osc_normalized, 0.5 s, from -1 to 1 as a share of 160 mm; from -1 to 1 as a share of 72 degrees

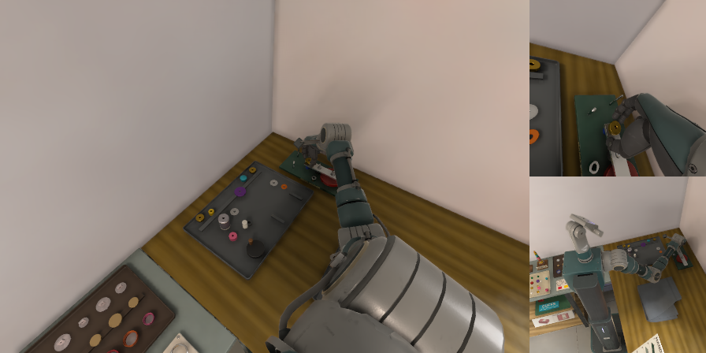R 436 -638 57, -1 -1 -100, 84 -55 0, 34, tips 16 22 124, 24 71 125, 7 71 125, -10 40 65, -21 40 57. Base. Head -46 48. Camera 107 -62 682, 47 -48 -75, -72 -70 0

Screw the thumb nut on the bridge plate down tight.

[0.005, 0.002, -0.001, -0.008, -0.003, 0.701, 0.47, -0.004, 0.030, -0.001, 0.000, -0.020, 0.000, 0.000, -0.025, 0.000, 0.000, 0.003, 0.006, 0.001, -0.004, 0.006, 0.000, 0.000, 0.000, 0.000, 0.000]
